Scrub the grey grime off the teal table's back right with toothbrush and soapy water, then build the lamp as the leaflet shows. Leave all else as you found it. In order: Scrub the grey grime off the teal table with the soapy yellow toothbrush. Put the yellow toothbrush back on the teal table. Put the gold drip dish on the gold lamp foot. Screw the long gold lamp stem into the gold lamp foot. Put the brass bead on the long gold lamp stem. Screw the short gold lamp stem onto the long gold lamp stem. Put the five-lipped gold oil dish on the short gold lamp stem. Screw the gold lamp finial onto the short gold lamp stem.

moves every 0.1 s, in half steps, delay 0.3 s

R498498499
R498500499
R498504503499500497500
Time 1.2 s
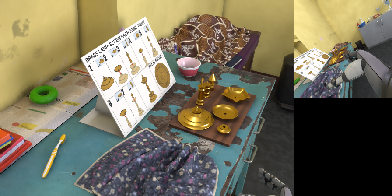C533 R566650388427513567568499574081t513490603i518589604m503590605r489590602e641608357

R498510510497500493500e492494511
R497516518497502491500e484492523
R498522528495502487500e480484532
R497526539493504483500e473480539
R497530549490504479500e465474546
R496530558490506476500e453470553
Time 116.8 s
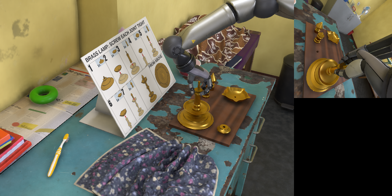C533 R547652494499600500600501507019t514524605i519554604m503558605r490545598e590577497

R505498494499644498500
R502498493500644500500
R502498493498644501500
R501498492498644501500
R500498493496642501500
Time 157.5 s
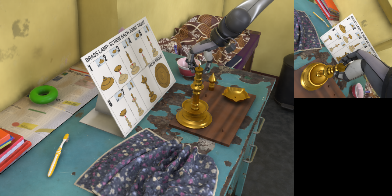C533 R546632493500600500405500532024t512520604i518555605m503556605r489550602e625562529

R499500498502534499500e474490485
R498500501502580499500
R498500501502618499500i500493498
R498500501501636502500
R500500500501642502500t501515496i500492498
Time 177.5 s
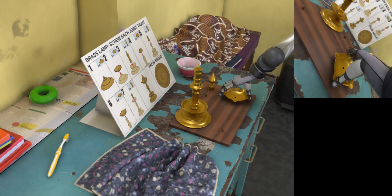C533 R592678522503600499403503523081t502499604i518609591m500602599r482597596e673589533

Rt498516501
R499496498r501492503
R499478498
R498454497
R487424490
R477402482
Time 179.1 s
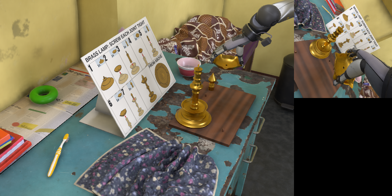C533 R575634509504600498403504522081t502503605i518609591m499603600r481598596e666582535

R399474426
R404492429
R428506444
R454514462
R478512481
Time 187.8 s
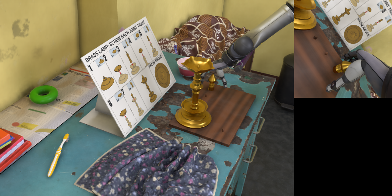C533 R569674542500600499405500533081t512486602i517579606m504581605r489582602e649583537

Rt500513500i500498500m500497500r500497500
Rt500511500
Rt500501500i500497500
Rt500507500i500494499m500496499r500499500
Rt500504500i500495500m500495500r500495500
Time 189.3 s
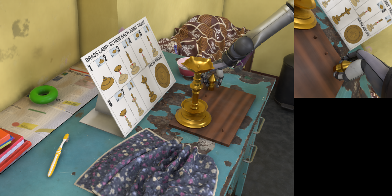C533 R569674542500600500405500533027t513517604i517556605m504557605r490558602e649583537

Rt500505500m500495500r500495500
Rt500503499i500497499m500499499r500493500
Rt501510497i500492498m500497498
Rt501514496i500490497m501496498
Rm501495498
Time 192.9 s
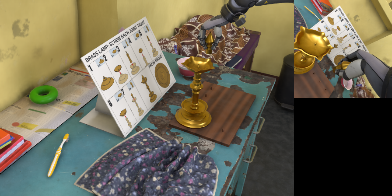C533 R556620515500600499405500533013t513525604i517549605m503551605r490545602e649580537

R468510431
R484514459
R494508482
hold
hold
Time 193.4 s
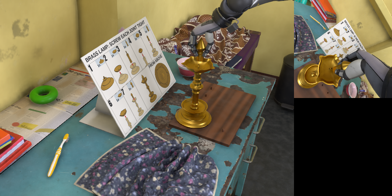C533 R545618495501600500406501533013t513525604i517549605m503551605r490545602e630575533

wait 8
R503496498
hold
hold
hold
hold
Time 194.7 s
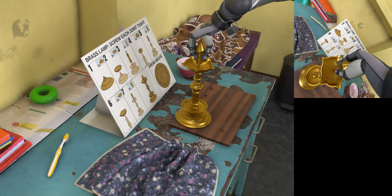C533 R545619494500600500405500533013t513525604i517549605m503551605r490545602e628575532

R502500496502500503500
R502504496502500506500
Rt500518494
R502504499
R502502499
R502502499
R500502497
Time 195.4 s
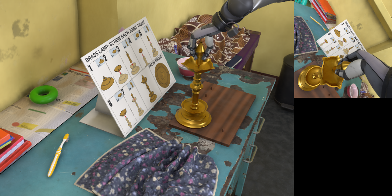C533 R545619493498600500405498533013t513525604i517549605m503551605r490545602e629575532

R500502497
R500502497
R502502499
R502504499
R502506499
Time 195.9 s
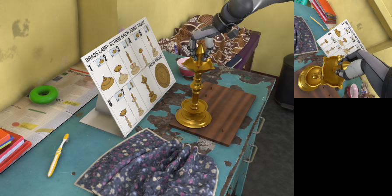C533 R545620493498600500406498533013t512525604i517549605m503551605r490545602e629575532

R502506499
R500506497
hold
hold
R502498499
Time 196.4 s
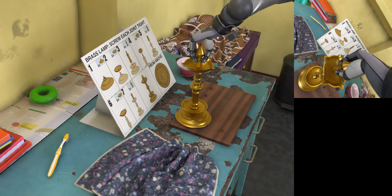C533 R545622494498600500406498533013t512525604i517549605m503551605r490545602e629576532

hold
hold
R502498499500548500500
R501498502500598500500
R500498503500632500500
R500498503501640502500e397490437
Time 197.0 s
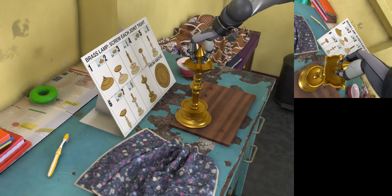C533 R545623493498600500406498534013t512525604i517549605m503551605r490545602e629576532

R501498502503642500500e400486427
R504500502502644499500e411468422
R506500501502644499500e421446415
R507498502503644500500e434436412
R508498501503644500500e445442414
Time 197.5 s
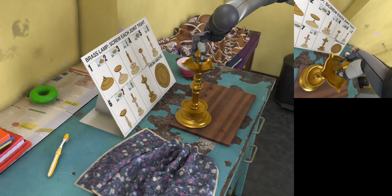C533 R545623494499600501476499597013t512525604i517549605m503551605r490545602e610573522

R508498501503644500500e455452417
R509498498502644499500e462470423
R508498497501642502500e473490445
R508498497500642503500t502519494e484514479
R506498495500642503500e498528511
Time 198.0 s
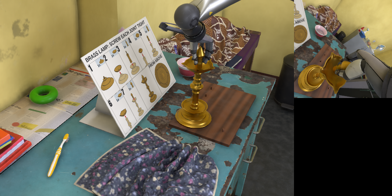C533 R545623495502600502575497566013t512524604i517549605m503551605r490545602e596561503

R506498495498644501500e513528540
R505498494500644500500
R505498494500644500500
R505498494500642500500e576504601
R502498493500644500500e595512609
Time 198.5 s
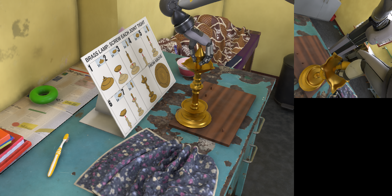C533 R546623495502600500593498464013t512524604i517549605m503551605r490545602e593563499

R501498494498644501500
R501498494498644501500
R499498496498642501500
R499498496498636501500
R498498497498628501500
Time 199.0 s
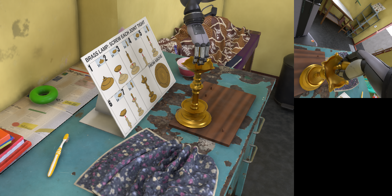C533 R547623494501600499511499401013t512525604i517549605m503551605r490545602e610564520

R496498495497596502500
R498498497497554502500
hold
R500498497501506502500
hold
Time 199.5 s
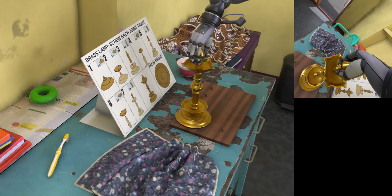C533 R546623493499600498428498431013t512525604i517549606m503552605r490545602e631568532

hold
hold
Rt503517495
R499498498500498500500t501508498i500495499m500496499
R500500500500490500500t500499500i500501500m500501500
R501500502502458499500t500499500i500502500m500502500r500502500
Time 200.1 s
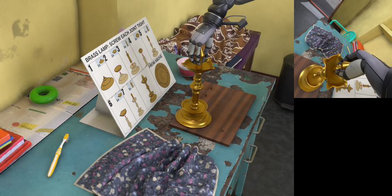C533 R546623493498600498424498435013t512525604i517549606m503552605r490545602e633569533

R503500500502424499500t500498500i500503500m500503500r500504500
R503500500502392499500t500496500i500503500m500504500r500505500
R502500499499374498500t500495500i500507499m500505500r500508500
R500498500497362500500t500498500i500507499r500508500
R499496498496358501500r500509500
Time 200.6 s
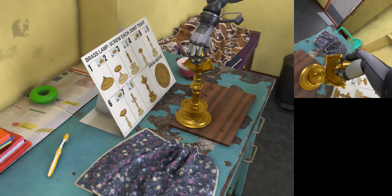C533 R546623494500600499446499416019t512523604i517553606m503555606r490547602e629567532

R500496497497356500500i500501500m501500500
R500498497498356501500
R499498498500356500500
R500498500502356499500i500499500
R498496501502356499500
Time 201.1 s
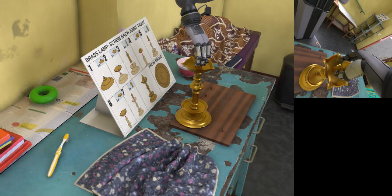C533 R546623495502600498546498411027t512520604i517560605m503559606r490558602e606564517

R498496501503356500500
R498496501503358500500e490454460
R498496501504358502500
R498496501503358500500
R499496498500356500500
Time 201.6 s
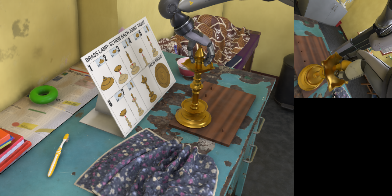C533 R546623494502600500600498500026t512520604i517559605m504558606r490559602e593565499

R499496498500356500500
R499496496500358500500
R501496494500358500500
R502498493499358498500
R502498493499358498500
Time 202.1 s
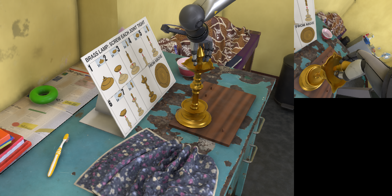C533 R545623495500600502546498589026t512520604i517559605m504558606r490559602e597553500

R502498493499358498500
R505498494499358498500
R505498494499358498500e604558595
R504498495500384500500e588564577
R502498496501428502500
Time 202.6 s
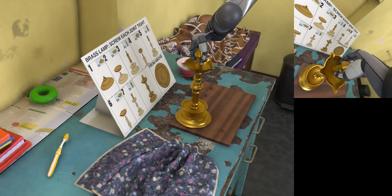C533 R545623494500600500443500582026t512520604i517559605m504558606r490559602e612549515

R500498497501470502500
hold
hold
hold
Rt500505500i500495500m500494500r500495500
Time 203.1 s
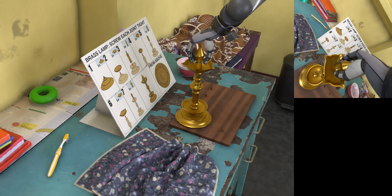C533 R545623494500600500405500532026t512520604i517559605m504558606r490559602e627558529

hold
Rt500505500i500495500m500494500r500495500
Rt500499500i500495500m500494500r500495500
Rt500499500i500495500m500499500r500495500
Ri500495500r500495500
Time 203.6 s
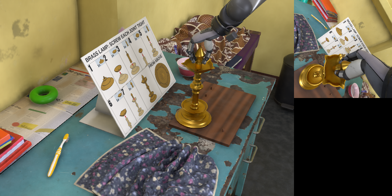C533 R545623494500600500405500533018t512523605i517554605m504554606r490555602e627558529

Rt501507498i500498499m500497498r500494500
Rt501514496i500496498m500495498
Rt502517495i500494497m500494498
Rt501515496
Ri500493498
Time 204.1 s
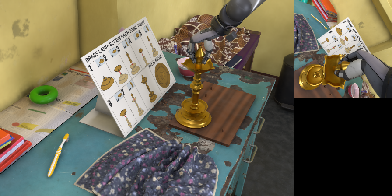C533 R545623494500600500405500533016t513523604i517551606m504552606r489548602e627558529

R499498498500502500500
R499498498500530500500i499493498
R500500500500576500500
R500500500500616500500
R500500500500636500500
R500500500501640502500t501515495i500492497m500494497
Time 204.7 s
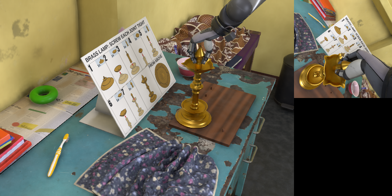C533 R545623494500600500409500542014t513525604i518551605m503552606r490546602e626557528

R500498500501642502500t501517494i500491496m500493497
R502498499502642499500t502519493i499490496
R502498499500642500500
R503498498500642500500m501493497
R505498496500642500500i500490497
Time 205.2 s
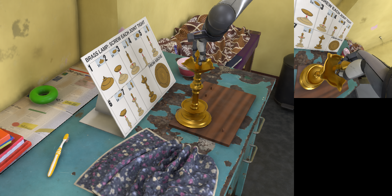C533 R545623494500600500489500599014t512525604i518550605m503551605r489546602e607548511

R505498496500642500500
R505500496500642500500
R505500496500642500500
R504500495500642500500
R504500495500642500500t501517494i499489496m500492497
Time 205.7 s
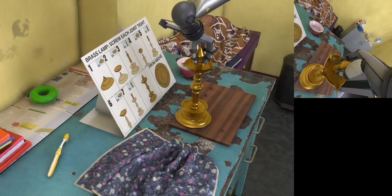C533 R545623495500600500583500556013t513526604i518551605m504552606r489546602e595555498

R504500495500642500500
R502500496500642500500
R501500494500642500500e563504587
R501500494500642500500e587508602
R501500494498644501500
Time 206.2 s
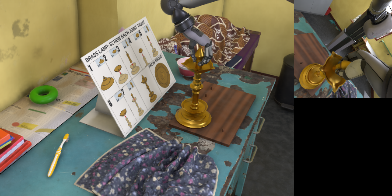C533 R546623494500600500588500453013t514526604i518551605m503552605r489546602e594563501

R499498496500644503500
R499498496500644503500
R499500496500640503500e610520570
R498500497498632501500
R496500495498614504500
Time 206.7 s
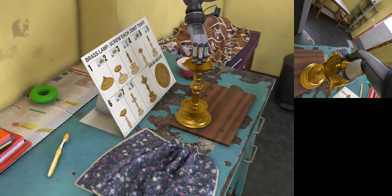C533 R546623494501600501500501400013t513526604i518551605m503552605r489546602e612563521

R496498495498576504500
hold
hold
Rt500516495i499491496
Rt500518494i499490496
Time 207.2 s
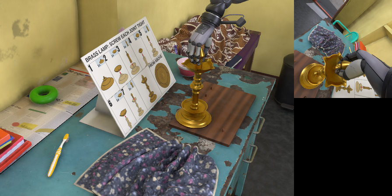C533 R546623494500600500426500433013t513525604i518551605m503552606r489546602e630567532

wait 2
R499498498500498500500t500513496i499493498m500495498
R499498498500490500500t500504499i500498499m500499499
R500500500500456500500t500499500i500501500m500501500r500501500
R500500500500418500500t500498500i500502500m500502500r500503500
R500500500500386500500t499496500i500503500m500503500r500504500
